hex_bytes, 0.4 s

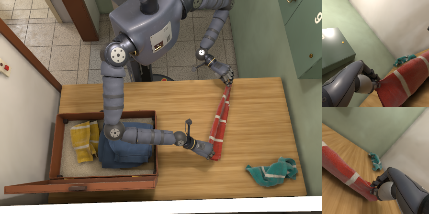R 227 1323 249, 33 94 -10, 90 -34 -25, 0, tips 16 39 125, 23 54 127, 1 51 126, -12 47 121, -28 49 109. L 348 1267 613, 53 67 -52, -48 74 47, 0, tips 15 -39 125, 22 -53 127, 4 -51 126, -12 -47 122, -28 -49 109. Base. Camera 1402, -2 94 35, 100 2 0

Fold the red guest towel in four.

8077EE7FE800800800FFF8008008008008008008008008008008008008008008008507F07587FF7AA7B0FFF800800800800800800800800800800800800800800800800800800
